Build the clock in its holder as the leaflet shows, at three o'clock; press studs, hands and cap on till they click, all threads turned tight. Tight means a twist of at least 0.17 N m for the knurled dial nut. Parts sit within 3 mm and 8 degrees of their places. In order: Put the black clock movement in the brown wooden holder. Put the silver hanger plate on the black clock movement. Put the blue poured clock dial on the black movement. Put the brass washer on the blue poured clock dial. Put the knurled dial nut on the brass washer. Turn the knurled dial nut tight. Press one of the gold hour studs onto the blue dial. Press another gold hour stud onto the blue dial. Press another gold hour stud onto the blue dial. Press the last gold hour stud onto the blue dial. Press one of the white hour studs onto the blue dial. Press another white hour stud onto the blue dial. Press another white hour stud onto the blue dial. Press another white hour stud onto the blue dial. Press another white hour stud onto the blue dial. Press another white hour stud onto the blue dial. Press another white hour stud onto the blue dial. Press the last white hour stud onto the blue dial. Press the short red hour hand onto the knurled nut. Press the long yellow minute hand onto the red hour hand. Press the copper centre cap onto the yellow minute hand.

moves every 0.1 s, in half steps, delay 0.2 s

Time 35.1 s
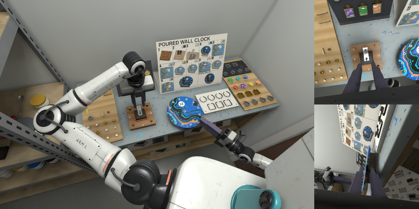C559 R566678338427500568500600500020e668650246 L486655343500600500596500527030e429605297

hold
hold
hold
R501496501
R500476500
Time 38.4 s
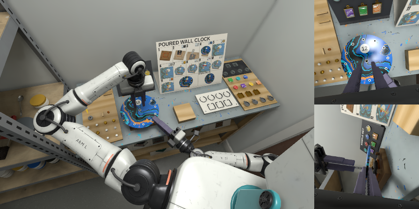C559 R504668333428501569501600500006e626657274 L486655343500600500596500527030e430605297

R500510500
R500510500
R500510500
R500510500
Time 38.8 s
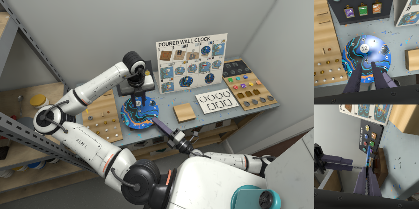C559 R504671333428500569500600500006e625659273 L486655343500600500596500527030e430605297

R501510499
R501510499
R500510500
R500510500
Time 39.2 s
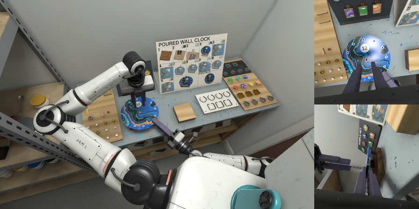C559 R504673333428500569500600500006e625660271 L486655343500600500596500526030e430605297

R500510500
R500510500
hold
hold
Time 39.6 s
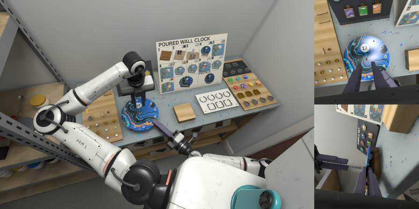C559 R504676333428500569500600500006e625662270 L486655343500600500596500527030e430605297

L496502501500500500503
L477506511500498500500
L453512521501494501500
L425518535503492503500
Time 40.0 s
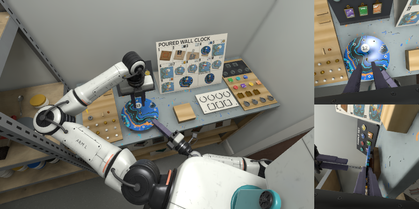C559 R504676333428500569500600500006e625662270 L485656344500600500596500527030e429605296

L404524545504490501500
L392526550504488501500
L388528552504488501500
L387528553506488503500
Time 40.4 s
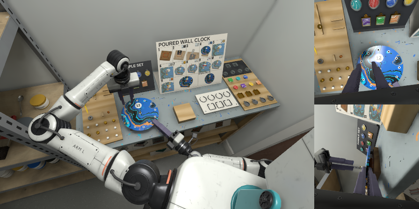C559 R504676333428500569500600500006e625662270 L465660353499600502594500534033e426609290

L384526553506488503500
L384526553504488504500
L387528553504488504500
L394526552507488504500
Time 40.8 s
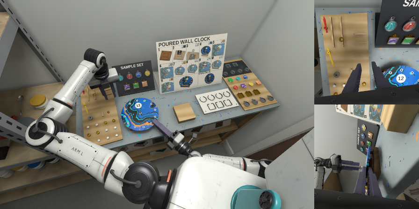C559 R504676333428500569500600500006e625662270 L440666364498600504590500543033e425609289

L401524548507490504500
L423522536506492503500
L452518525503494503500
L477510514e506492511
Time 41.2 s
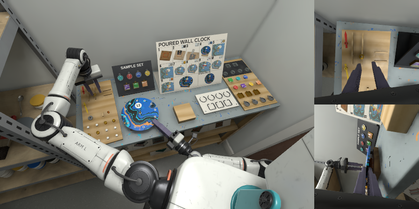C559 R504676333428500569500600500006e625662270 L420672374497600507587500549033e428609294

L493502507
hold
hold
hold
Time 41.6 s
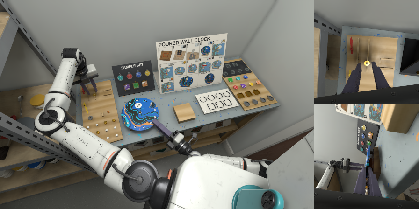C559 R504676333428500569500600500006e624662269 L417673376496600507586500550033e429607296

hold
L500520500494500494500
L501538501489500491500
L501542501489500494500
L500534500494500497500
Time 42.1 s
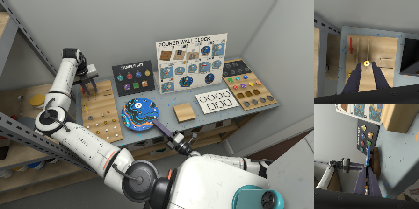C559 R504676333428500569500600500006e624662269 L417676376498600504586500551033e431608300

L500518500
hold
L500500500
L500500500500500500467
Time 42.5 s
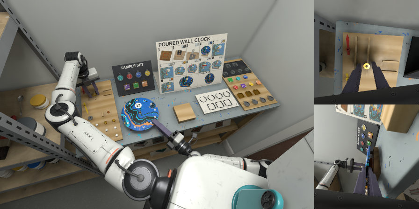C559 R504676333428500569500600500006e624661270 L417682376500600500586500551033e433609302

hold
L500500500
hold
hold
hold
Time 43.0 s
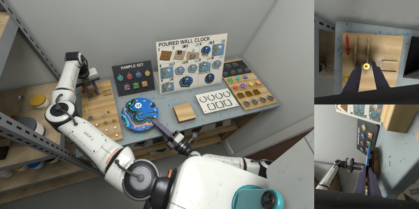C559 R504676333428500569500600500006e624661270 L417682376500600500586500550019e433609302

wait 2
L500488500
L506474497
L540464483
L575462465
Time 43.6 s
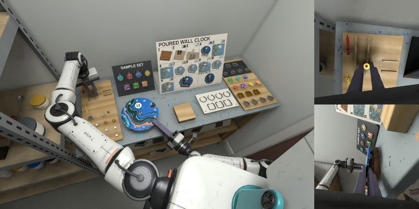C559 R504676333428500569500600500006e624662270 L417680376500600500586500551019e432608302

L604468451
L621476446
L628480441
L629480440
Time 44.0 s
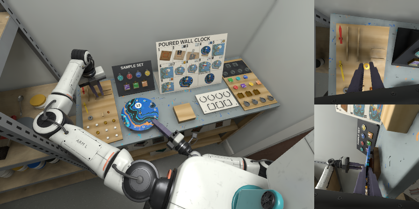C559 R504676333428500569500600500006e624661270 L434673368499600501586500551019e426608291

L629480440
L628482441
L626482443
L618484446
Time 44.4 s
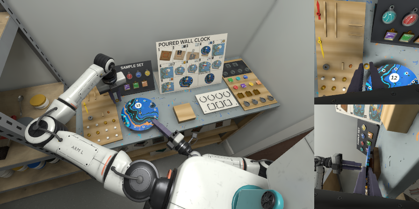C559 R504676333428500569500600500006e624662270 L462668355499600502586500551019e425608289

L592492457
L564498471
L533500485
L511500494
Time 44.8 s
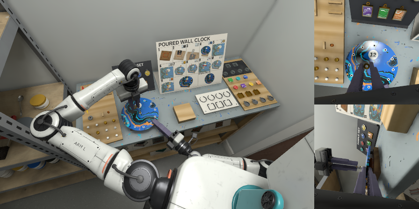C559 R504676333428500569500600500006e624662270 L484665345499600501586500551019e428607295

hold
hold
L500518500
L500534500
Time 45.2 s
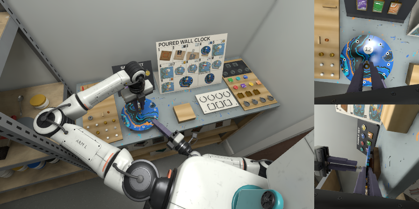C559 R504676333428500569500600500006e624661270 L486665343500600500586500551019e429607295

L500534500
L501526501
L500524500
L500522500
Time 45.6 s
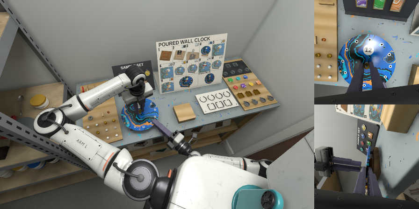C559 R504676333428500569500600500006e624661270 L486671343500600500586500551019e428608295

L500514500
hold
hold
L500500500500500500512
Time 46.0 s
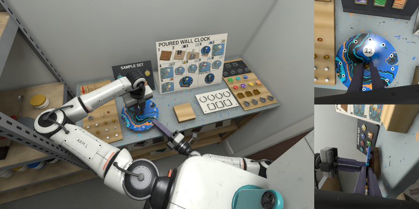C559 R504676333428500569500600500006e624661270 L486675343500600500586500551019e428608295

hold
hold
hold
hold
hold
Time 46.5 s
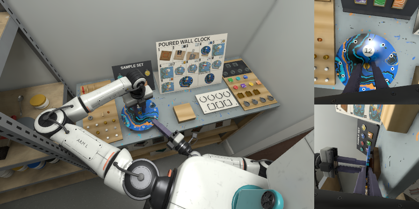C559 R504676333428500569500600500006e624662270 L486675343500600500586500551031e428608295

L500494500
L500482500
L489458500500500500505
L469432497
L436434495496500499500
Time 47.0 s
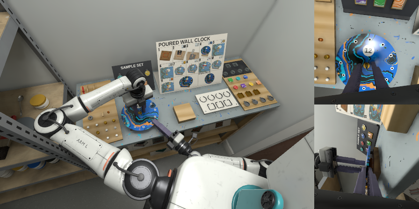C559 R504676333428500569500600500006e624662270 L486672343500600500586500550031e428608295

L397466492
L371498489494500497500
L363516487494500497500
L361520488496500499500e481508435
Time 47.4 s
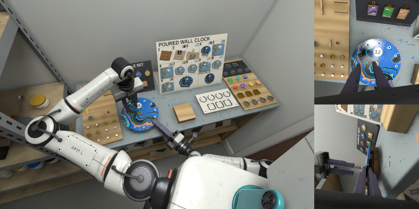C559 R504676333428500569500600500006e625662270 L469662342501600498586500550036e423608282

L363522489496500499500e488508445
L366524489e492504460
L369528489496500501500e494500475
L394534492496500501500e497500489
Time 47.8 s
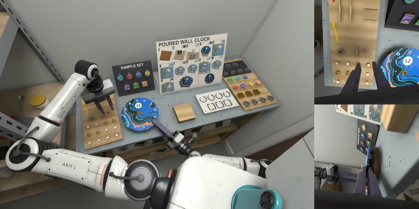C559 R504676333428500569500600500006e625662270 L439666340505600495586499550036e420609270

Re499500499 L434540495e499502496
L467532498
L487516501
hold
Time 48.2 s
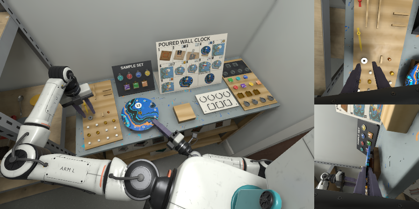C559 R504676333428500569500600500006e625662270 L420673338505600492586499550036e419609268

hold
hold
hold
L503520500507500504500
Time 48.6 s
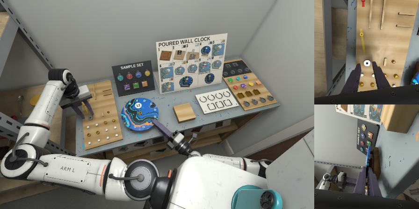C559 R504676333428500569500600500006e625662270 L419674338504600493586500550036e419609268

L504538499513500507500
L503540497511500506500
L501534499
L503520500
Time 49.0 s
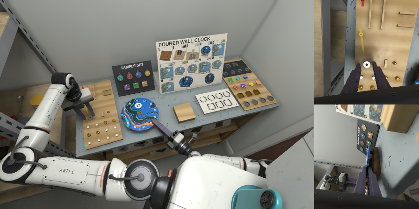C559 R504676333428500569500600500006e625662270 L420680338501600498586500550036e419609263

hold
hold
L500500500501500501464
hold
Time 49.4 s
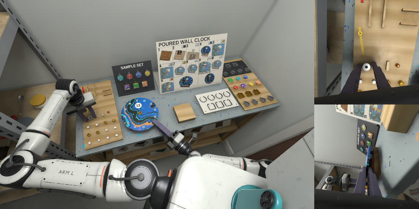C559 R504676333428500569500600500006e625662270 L420683338500600499586500550036e419609263

hold
hold
hold
hold
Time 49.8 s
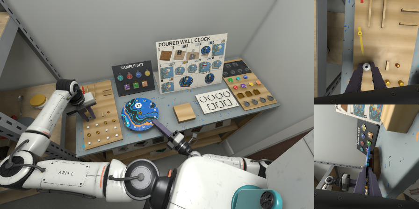C559 R504676333428500569500600500006e625662270 L420683338500600500586500550024e419609263

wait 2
L500486500
L503474500500494500500
L518468502499466499500e503506500
L538466504499432499500e500506506
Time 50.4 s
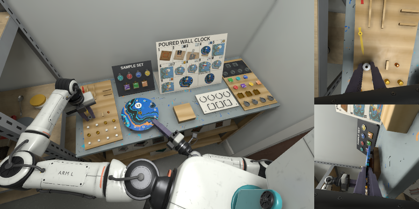C559 R504676333428500569500600500006e625662270 L420680338500600500585500552023e419609262

L551474506500408500500e501502510
L558484505500396500500e500498511
L561488505499392499500e501500516
L561488505499390499500e501500518
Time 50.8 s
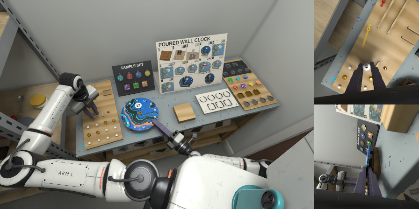C559 R504676333428500569500600500006e624662269 L430675339499600500538500592023e419610264

L561488507501388499500e503500520
L561488507501388499500e503500523
L561488505499390499500e503498525
L561488505499390499500e504498527
